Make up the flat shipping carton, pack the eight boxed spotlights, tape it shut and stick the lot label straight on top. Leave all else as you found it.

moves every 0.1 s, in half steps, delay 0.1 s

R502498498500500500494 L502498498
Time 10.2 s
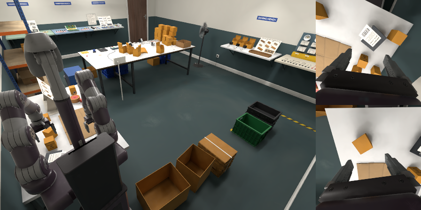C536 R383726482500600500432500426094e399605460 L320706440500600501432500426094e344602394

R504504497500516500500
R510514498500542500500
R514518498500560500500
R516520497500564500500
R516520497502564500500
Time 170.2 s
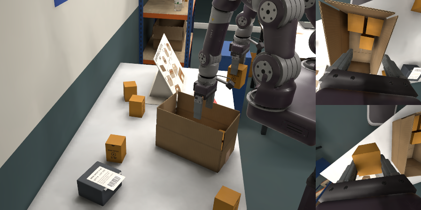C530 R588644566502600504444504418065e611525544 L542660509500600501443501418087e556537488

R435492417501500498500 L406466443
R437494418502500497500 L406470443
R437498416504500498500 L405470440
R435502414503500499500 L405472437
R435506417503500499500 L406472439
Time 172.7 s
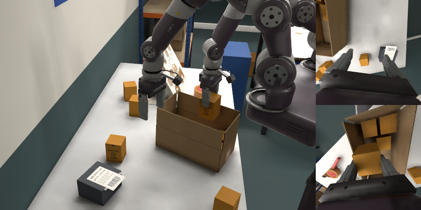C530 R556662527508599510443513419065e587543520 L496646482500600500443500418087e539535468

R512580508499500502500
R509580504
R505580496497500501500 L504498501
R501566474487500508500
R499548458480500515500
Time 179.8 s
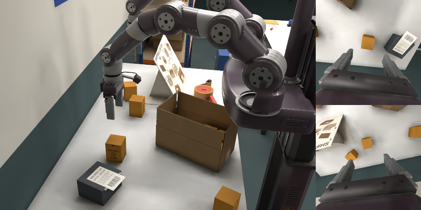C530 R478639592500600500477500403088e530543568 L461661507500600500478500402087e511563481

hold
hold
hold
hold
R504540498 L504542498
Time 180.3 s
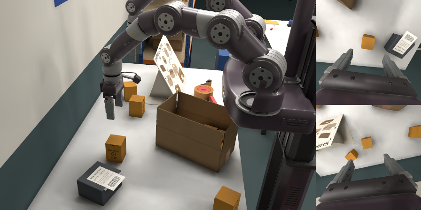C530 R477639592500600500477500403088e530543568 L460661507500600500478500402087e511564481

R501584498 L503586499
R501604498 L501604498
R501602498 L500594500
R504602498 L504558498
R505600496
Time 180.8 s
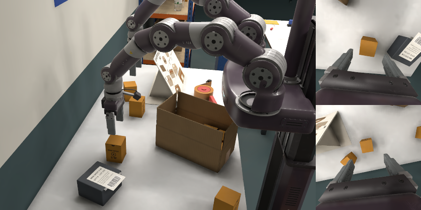C530 R477659592501600500477500403088e523555571 L460681507501600500478500402087e508579483

R505600496 L504498498
R504594498
R503558499 L501500498
hold
R501500498
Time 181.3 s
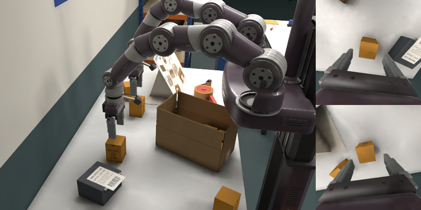C530 R478684592501600500477500403088e518573573 L461684507500600500478500402087e507580483

hold
hold
hold
R501498496 L501498496
hold
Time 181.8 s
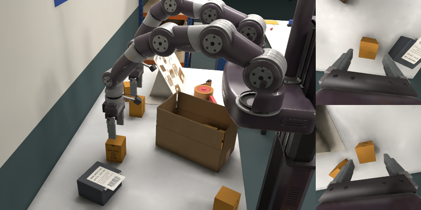C530 R478684592500600500477500403088e518573573 L461684507500600500478500402087e507580483

hold
R502496497
hold
hold
L497524498
R503504499 L494550498
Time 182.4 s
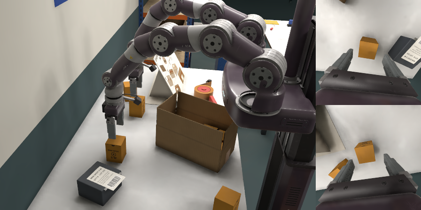C530 R477684592500600500477500403088e518573573 L460684507500600500478500402087e507580483

R503534507 L497556498
R504564512 L498552499
R505576511 L500548500
R505566503 L501542498
R504538498 L502524497
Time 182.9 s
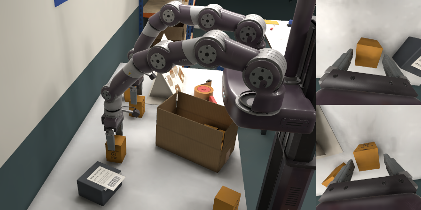C530 R478697594501600500477500403088e517584575 L459699507501600500478500402087e506595483

hold
R501498498
R503498499499500502489 L503498499502500501489
hold
R501498498500500500500
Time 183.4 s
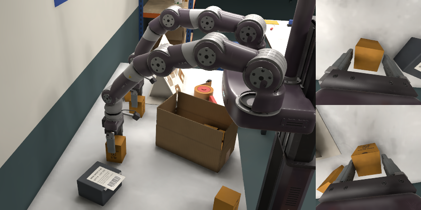C530 R478701594500600500477500403077e517589575 L459701507500600500478500402087e506598483

L502498497
hold
hold
R502498497500500500481 L501498498500500500481
hold
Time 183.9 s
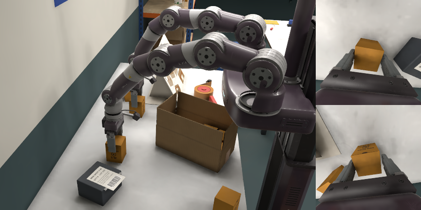C530 R478701594500600500477500403077e517589575 L459701507500600501478501402065e506597483

R501498498
hold
L502500497500500500492
R501498498502500501492
R504490498 L505492496
R516456498500506500500 L517456497500504500500
R530416499500514500500 L527414499499510502500
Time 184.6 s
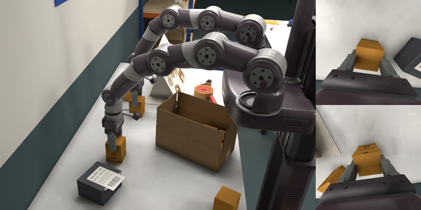C530 R478700594500600500477500403065e517588575 L460701507500600500478500402064e506597483

R548398497500518500500 L540394498500512500500
R561404496500516500500 L550396498498512499500
R567410497498516499500 L556400499498512499500
R570416500499518497500 L560408500499512497500
R571420502499518497500 L564412502499510497500
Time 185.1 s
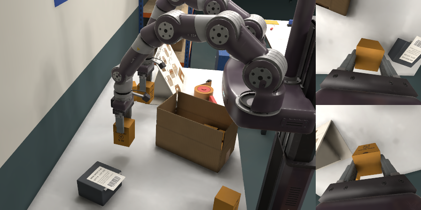C530 R493675594499600500462500408065e526556576 L472674507499600500467500405064e515563483

R573420506499516497500 L570416504499510497500
R573418511498516499500 L578420507498512499500
R570416518500518500500 L583424510500512500500
R564416527501518498500 L586432513501512498500
R553418532499516497500 L590440518499512497500
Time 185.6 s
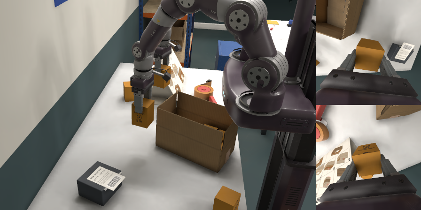C530 R511654597499600500447500415065e543536576 L492653509499600500458500409064e531542482

R530446520499510497500 L594454523499512497500
R511482505 L595464528499512497500
L596478534501512498500
L597492539501512498500
L598508545500512500500
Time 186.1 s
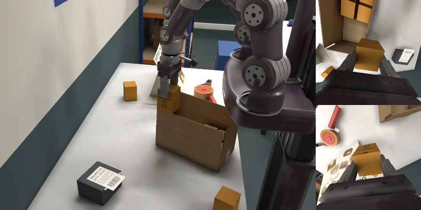C530 R517646601500600500442500418065e547532575 L514644516499600500449500414064e545534483

L590516542500510500500
L555510526501506498500
L522502507
L503498499
hold
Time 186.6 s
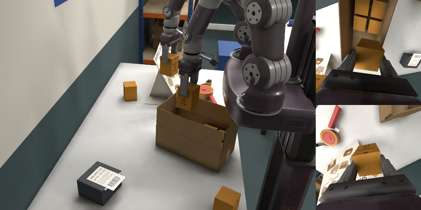C530 R517646601500600500442500418065e547532575 L532647525499600500443500418064e553534488

hold
hold
hold
R504494498 L504496498
hold
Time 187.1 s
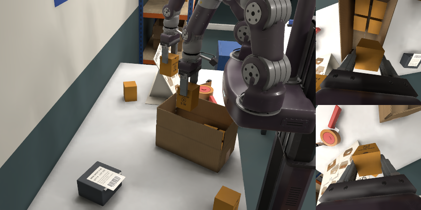C530 R517646601500600500442500418065e548532575 L532647525500600500443500418064e553534488

hold
hold
L504542498
L505588496
L502604497
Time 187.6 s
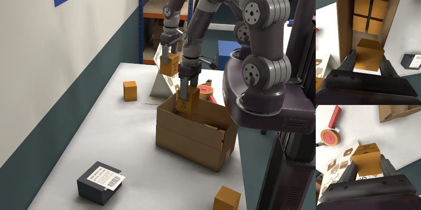C530 R517645601500600500442500418065e548531575 L532656525500600500443500418064e550540493

L502604497
L503604495
L503600495
L510588490
L515572489
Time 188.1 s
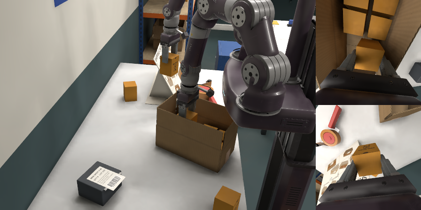C530 R517646601500600500442500418065e548531575 L532682525500600500443500418064e545558503

L512568489
L506566495
L503548495
L503526495500500500510
L503510495500500500507
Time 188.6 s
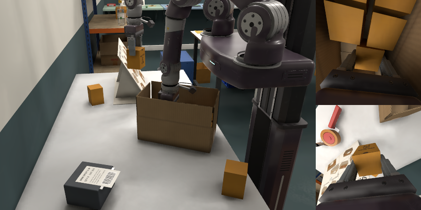C525 R475587577500600500466500406065e511473560 L512640507500600500466500406074e524516494

L503502497
hold
L502492499
L502452499
L502412499
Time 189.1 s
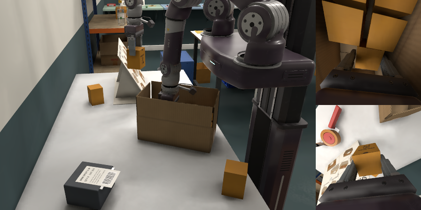C525 R475587577500600500466500406065e511473560 L512639507500600500466500406071e524515494

L502392499
L503392497500500500516
L502392493
R506496492501500502500 L497398481
R527496464503500500500 L487416448
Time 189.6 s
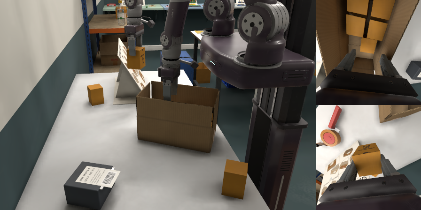C525 R475587577500600500466500406065e511473560 L512611506499600501466500406071e531492486

R551494430504500499500 L479440415
R561490411504500499500 L475458395
R562488410503500497500 L473466389
R563488414503500497500 L472472387
R564490415503500497500 L472474387497500500500
